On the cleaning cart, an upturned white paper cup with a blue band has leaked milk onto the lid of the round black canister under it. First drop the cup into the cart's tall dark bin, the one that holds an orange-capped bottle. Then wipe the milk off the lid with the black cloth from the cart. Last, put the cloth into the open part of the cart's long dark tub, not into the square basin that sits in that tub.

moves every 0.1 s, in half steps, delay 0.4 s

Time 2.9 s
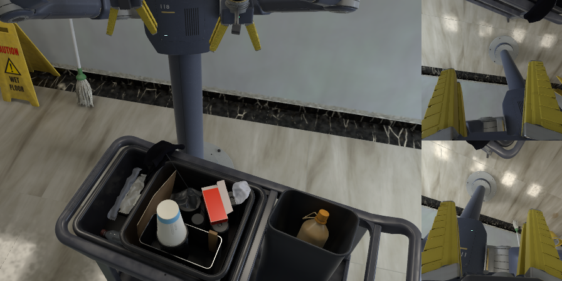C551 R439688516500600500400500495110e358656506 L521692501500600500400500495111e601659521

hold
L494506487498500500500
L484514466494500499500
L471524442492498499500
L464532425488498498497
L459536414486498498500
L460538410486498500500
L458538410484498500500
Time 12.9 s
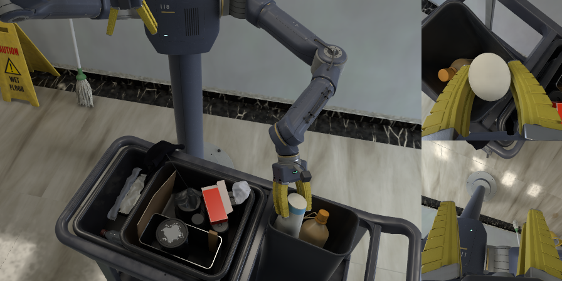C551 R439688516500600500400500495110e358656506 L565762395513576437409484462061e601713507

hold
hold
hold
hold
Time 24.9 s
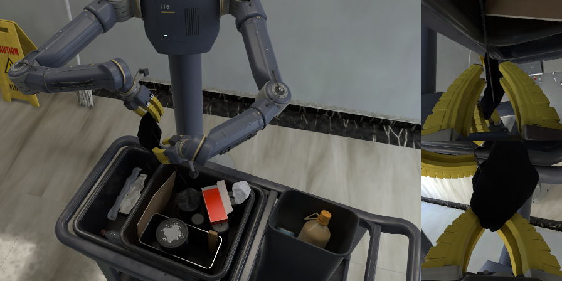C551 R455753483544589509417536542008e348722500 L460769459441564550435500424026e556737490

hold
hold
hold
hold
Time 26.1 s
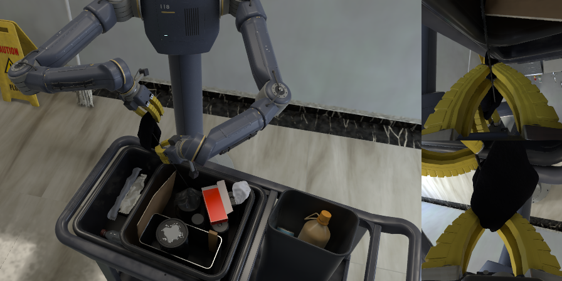C551 R454753483544589509417536542008e348722500 L460769459441564550435500424002e556737490

R500456470 L531502468511498508500
R497452473 L519504480506498503500
R495448475 L509504491
R490446481
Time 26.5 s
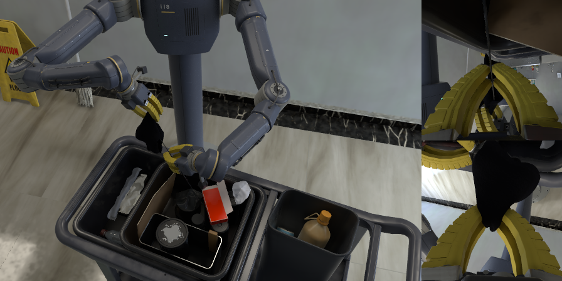C551 R455745476544589509417536542009e350717497 L468768451435552556435501424001e555736490

R486446484
R483446492
R482452496
R484462498
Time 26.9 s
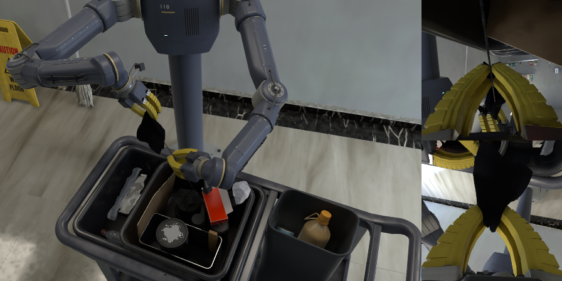C551 R455736470544589510417536542009e353711495 L471768448433548557436502423000e553735489

hold
R498496502
hold
R500500500
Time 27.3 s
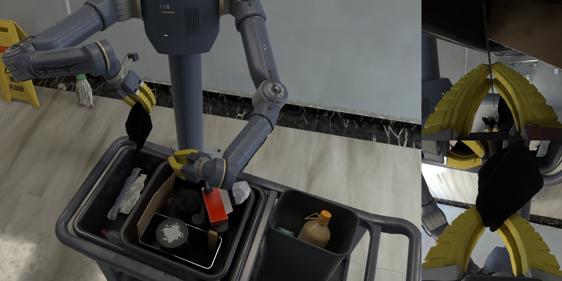C551 R451724468544589509417536542008e352703495 L471769447433548557436503423000e553735489

hold
hold
hold
hold
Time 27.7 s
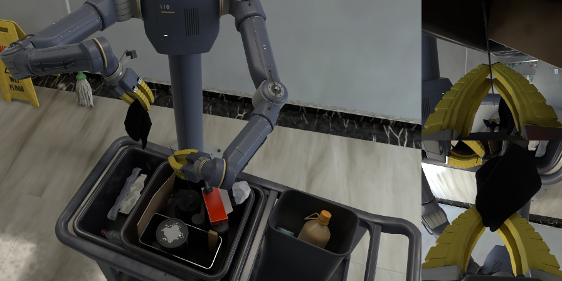C551 R451723469544589509417536542008e351702496 L471769447433548557436502423000e553735489

hold
hold
hold
hold
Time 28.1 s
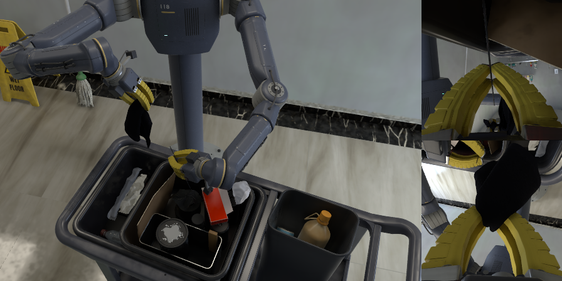C551 R451723469544589509417536542008e352702496 L471769447433548557436502423000e553735489

hold
hold
hold
hold
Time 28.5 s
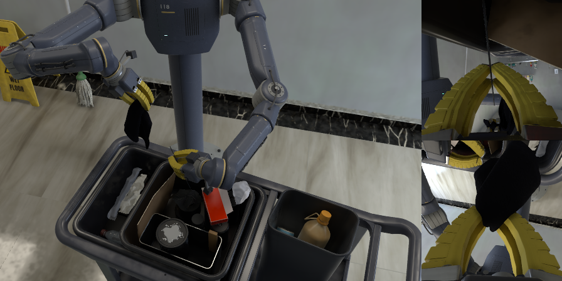C551 R451723469544589509417536542008e352702496 L471769447433548557436502423000e553735489

hold
hold
hold
hold
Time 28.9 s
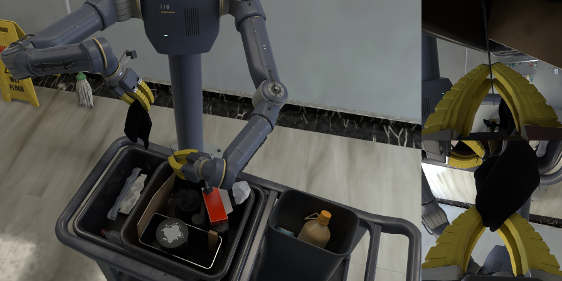C551 R451723469544589509417536542008e352702496 L471769447433548557436502423000e553735489

hold
hold
hold
hold
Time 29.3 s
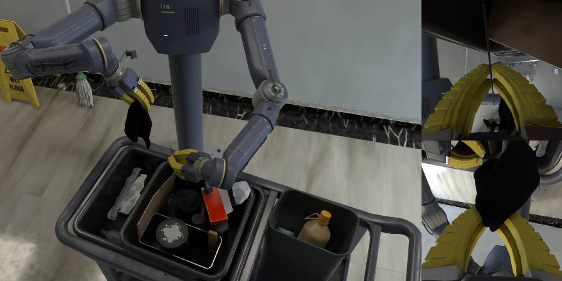C551 R451723469544589509417536542008e352702496 L471769447433548557436502423000e553735489

hold
hold
hold
hold
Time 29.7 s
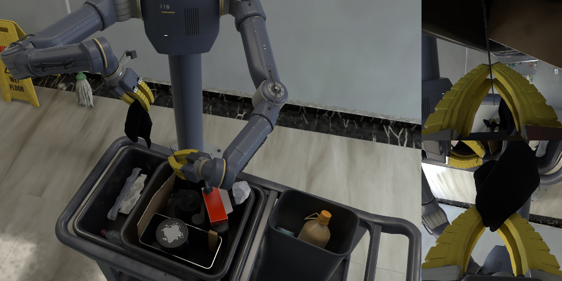C551 R451723469544589509417536542008e352702496 L471769447433548557436502423000e553735489

hold
hold
L500500500500500500520
hold
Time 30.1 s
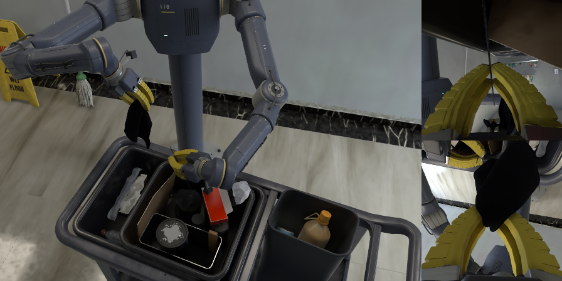C551 R451723469544589509417536542008e352702496 L471769447433548557436502423000e553735489

hold
hold
hold
hold
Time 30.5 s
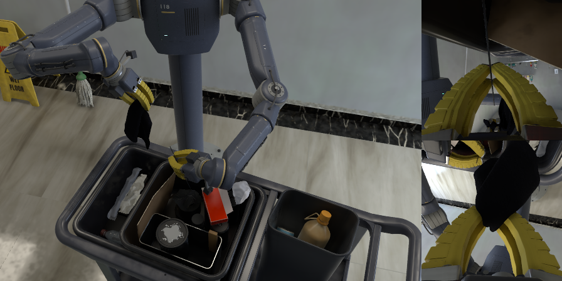C551 R451723469544589509417536542008e352702496 L471769447433548557436502423000e553735489

hold
hold
R501500496498500500500 L502496498500500500505
R509498477494504501500 L516480488
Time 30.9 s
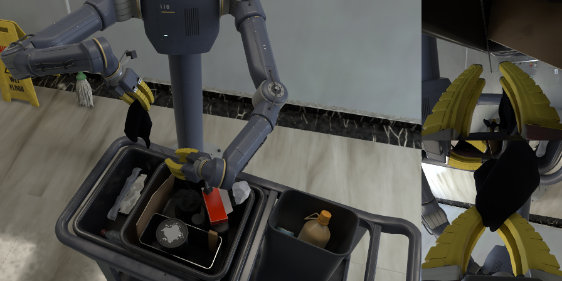C551 R451723469544589509417536542008e352702496 L471769447433548557436502423027e553735489

R520494454487506504500 L531460478500500500508
R531492432479510505500 L552442471498500498500
R537492416473512506500 L568436471497500496506
R540492409471514508500 L584440477491498491500
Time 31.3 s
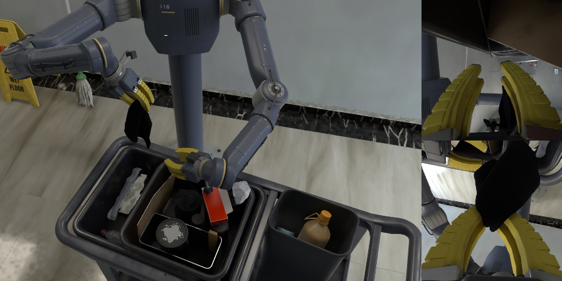C551 R451723468544590508417537542008e352702496 L472768447433548557436502423033e553735489

R543492407469514508500 L595450486488498484504
R545498407469514508500 L600454495486498482500
R544504409469514508500 L599458497486498484506
R548512410471512508500 L601460497486498484500
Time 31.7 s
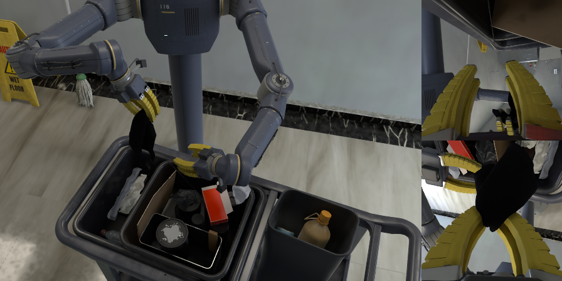C551 R458722452540591492418539543008e359697492 L484756441434551556437502423049e556725487

R550518414475510509500e568506475 L601458499486498482505
R550526416477510509500 L601458499486498482500
R551532420477510507500 L601460497486498482505
R550536426477510507500 L601460497486500482500
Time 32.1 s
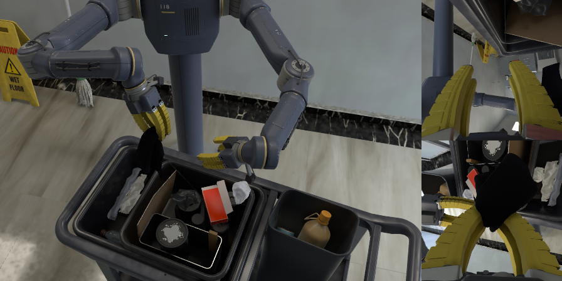C551 R467722433532590469420543542008e371693486 L505746439440564548438502421061e571714490

R547534432479508507500 L599460497486500482505
R537528446483506506500 L595460499488498484500
R527520465487504504500 L589464498488498484500
R512510483 L569470499489498489500
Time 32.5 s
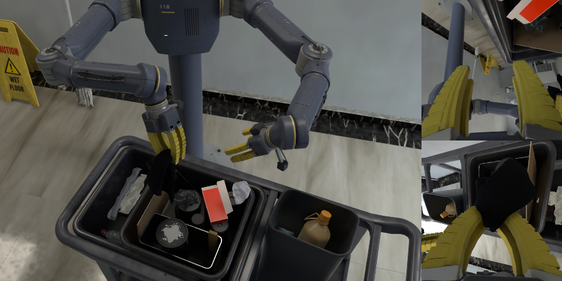C551 R478728415524585454420544540008e386694481 L527737439448576540440501420073e584702496

R503502492 L547480498493500491500
L524492499
hold
hold
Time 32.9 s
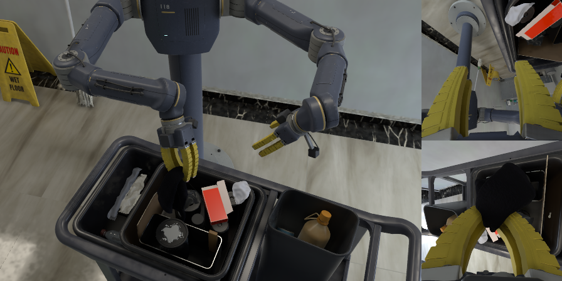C551 R485733405518581444420545539008e398697479 L547729439457585531441500419079e593691502

hold
hold
hold
hold
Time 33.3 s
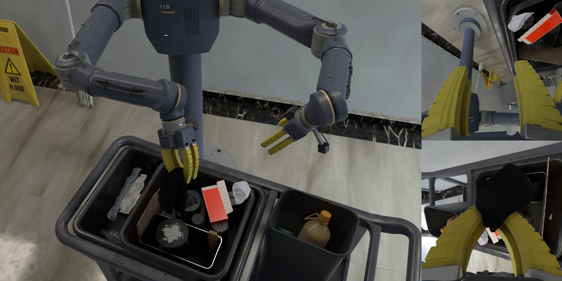C551 R485733405518581444420545539008e399697478 L552727438459586530441500419079e595688504

R503526504
R505554509
R502572502e498550498
R497574494e500554498
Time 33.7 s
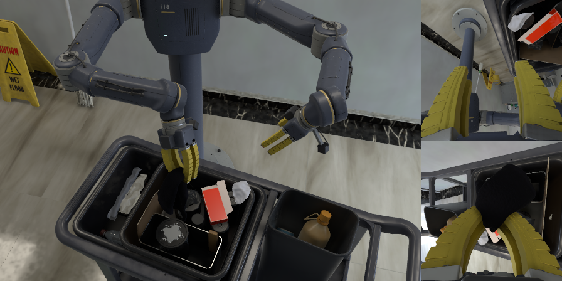C551 R485733405518581444420545539008e399697478 L552727438459586530441500419079e595688504

R491574479e500552500
R483566463e502546500
R478560455e506542501
R476556452e508540501
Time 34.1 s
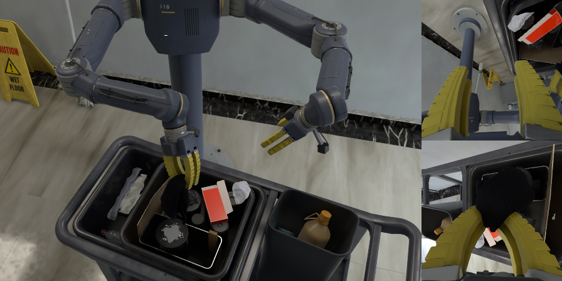C551 R485745405518581444420545539008e399703478 L551727438459586530441500419079e595688504

R476548450
R476538450
R475528448
R475524448
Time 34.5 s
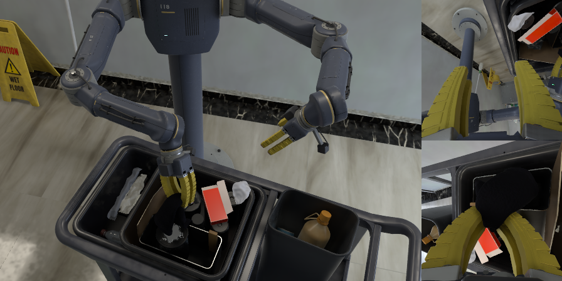C551 R482759397518581445420545539008e399713478 L551727438459586530441500419079e595688504

R475522448
R478522451
R490518456498502500500
R504514468
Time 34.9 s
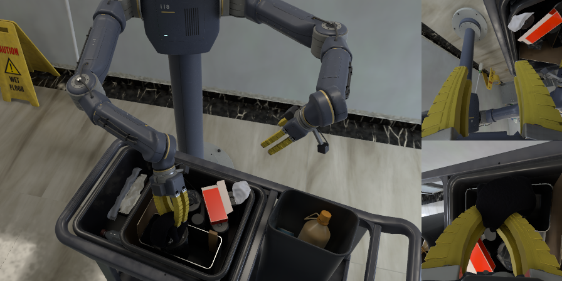C551 R476767386518581445420545539008e402719478 L551727438459586530441500419079e595688504

R522508489
R533504506
R535502523
R528500534
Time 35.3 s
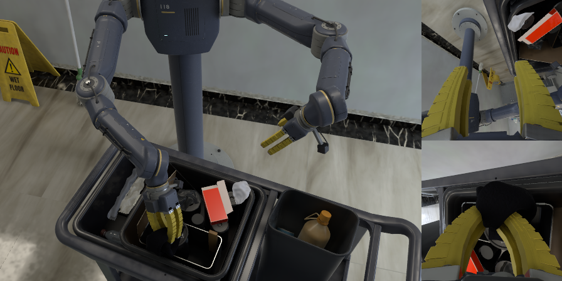C551 R473771376518581444420545539008e409721478 L551727438460586530441500419079e595688504

R511500540
R499500540
R485500536e453508504
R473500533
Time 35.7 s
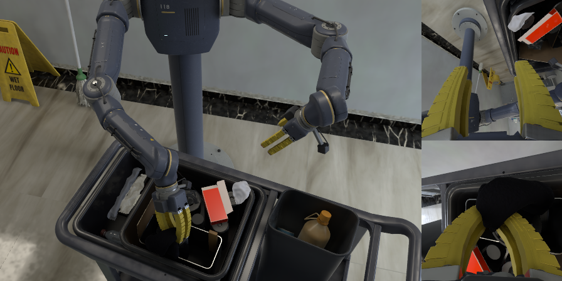C551 R480772379518581444420545539008e414721478 L552727438459586530441500419079e595688504

R463500519
R459500507
R461500493
R464500481
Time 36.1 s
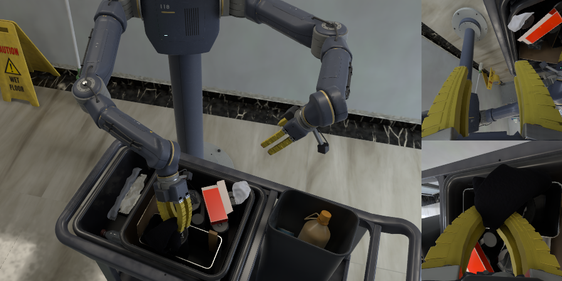C551 R478772387518581444420545539008e406722479 L552727438459586530441500419079e595688504

R474500468
R485500462
R499500460
R511500459
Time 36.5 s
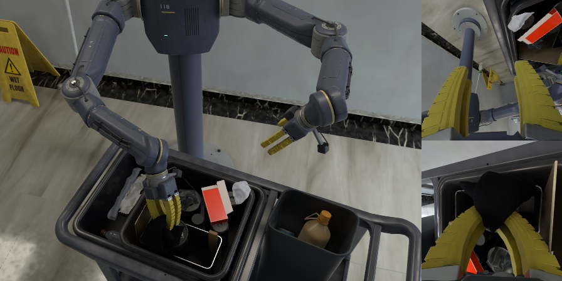C551 R470772388518581444420545539008e397723480 L551727438459586530441500419079e595688504

R527500467
R537500479
R541498495
R539498509
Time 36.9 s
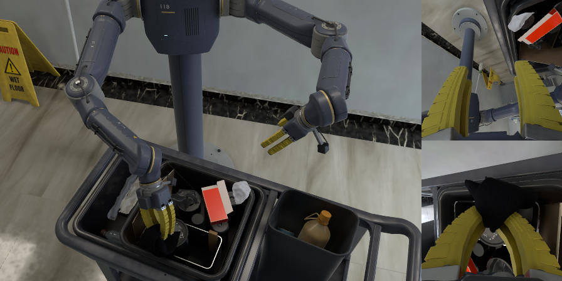C551 R468772379518581444420545539008e400722479 L551727438459586530441500419079e595688504

R531500522
R524500533
R507500539
R489500539
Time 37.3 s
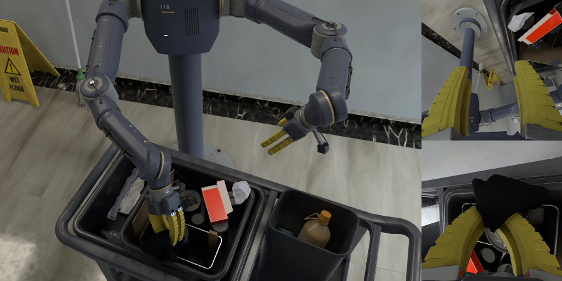C551 R475772376518581444420545539008e412721478 L552727438459586530441500419079e595688504

R474500529e451508504
R466502516
R464502495
R471500478
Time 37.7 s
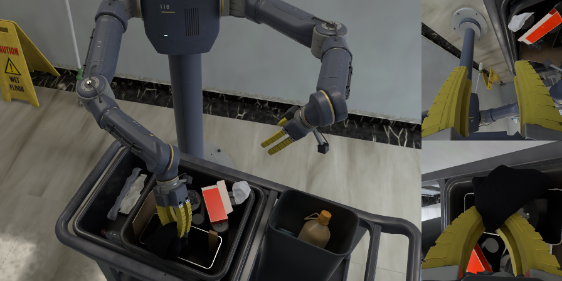C551 R479772383518581443420545539008e409721478 L552727438459586530441500419079e595688504

R488500468
R510500469
R524500487
R526498505
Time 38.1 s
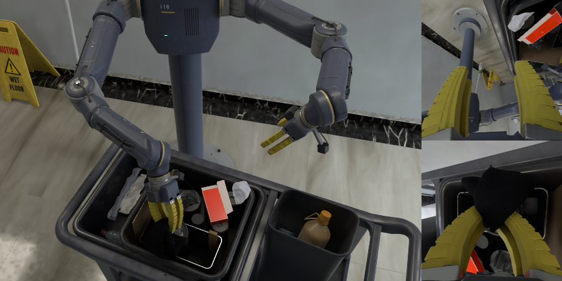C551 R472772385518581444420545539008e400722479 L551727438459586530441500419079e595688504

R515498508
R506500503
hold
hold
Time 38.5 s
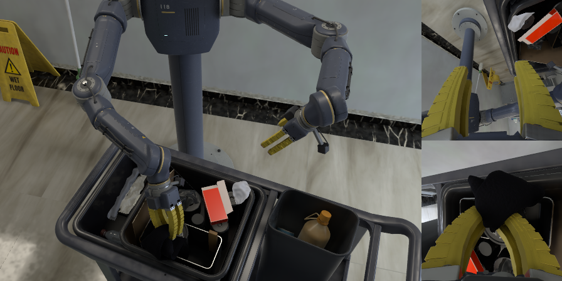C551 R474772381518581444420545539008e406722478 L552727438459586530441500419079e595688504

R503472504
R509444511
R510418515
R513408520
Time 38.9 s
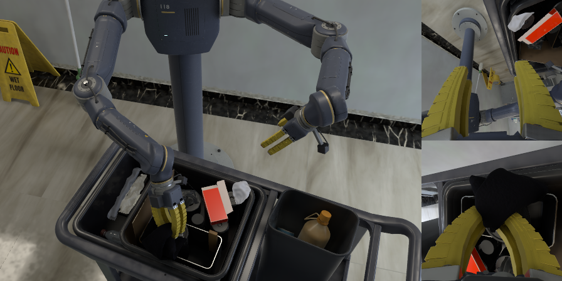C551 R475772381518581444420545539008e407722478 L551727438459586530441500419079e595688504

R516406528e492444497
R520412543e488450500
R526430562
R534448579
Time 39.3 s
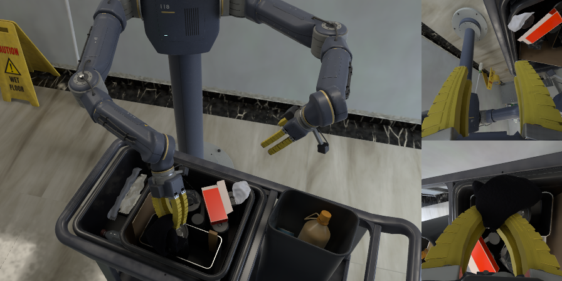C551 R477759384518581443420545539008e405715478 L551727438459586530441500419079e595688504

R536472592
R536488592
R528500574
R521502553
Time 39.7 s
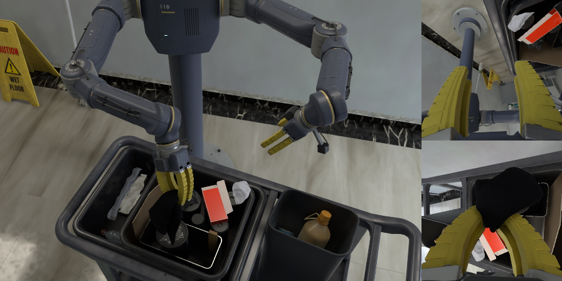C551 R482742395518580443420545539008e402704478 L551727438459586530441500419079e595688504

R510502528e500504500
hold
hold
hold
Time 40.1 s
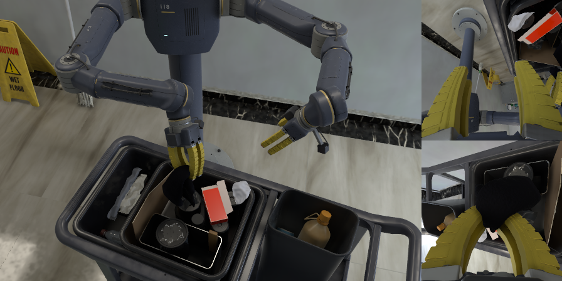C551 R489739412518580443420545539008e399699478 L551727438459586530441500419079e595688504

hold
hold
hold
hold
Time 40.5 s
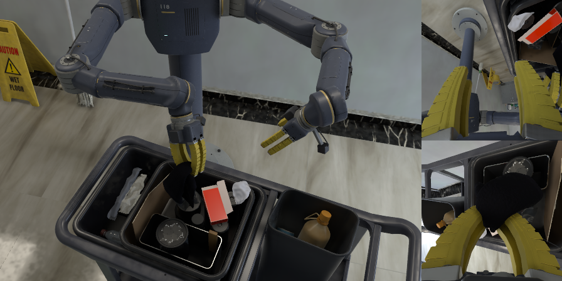C551 R490739414518581444420545539008e399699478 L551727438459586530441500419079e595688504

hold
hold
hold
hold
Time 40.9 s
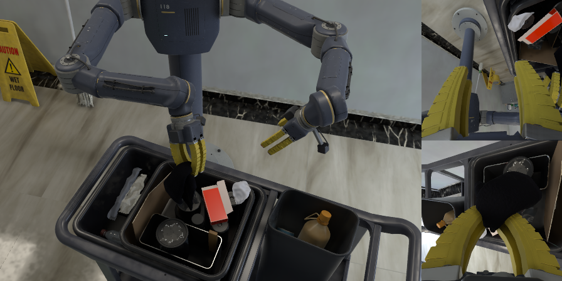C551 R490739414518581444420545539008e399699478 L551727438459586530441500419079e595688504

hold
hold
hold
hold
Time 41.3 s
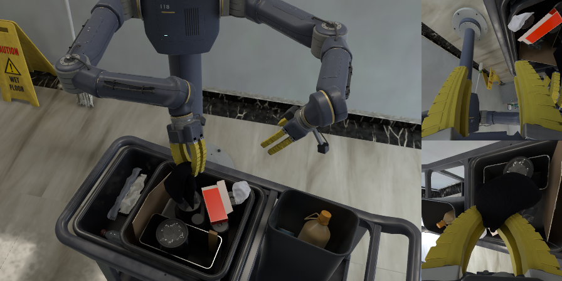C551 R490739414518581444420545539008e399699478 L551727438459586530441500419079e595688504

hold
hold
hold
hold
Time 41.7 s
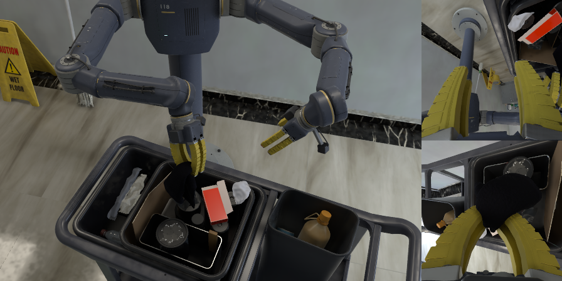C551 R490739414518581444420545539008e399699478 L551727438459586530441500419079e595688504

hold
hold
hold
hold
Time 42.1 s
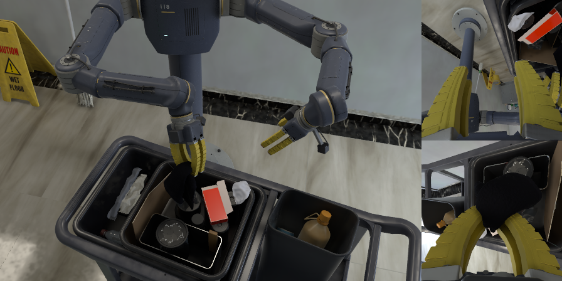C551 R490739414518581444420545539008e399699478 L551727438459586530441500419079e595688504

hold
hold
hold
hold
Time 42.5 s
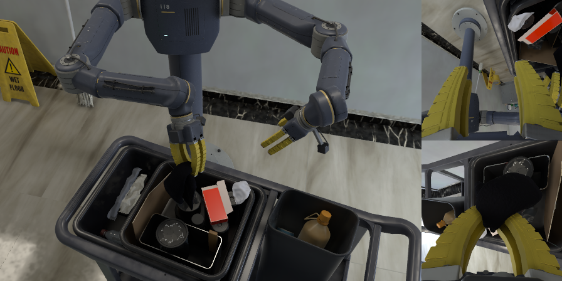C551 R490739414518581444420545539008e399699478 L551727438459586530441500419079e595688504

hold
hold
hold
hold
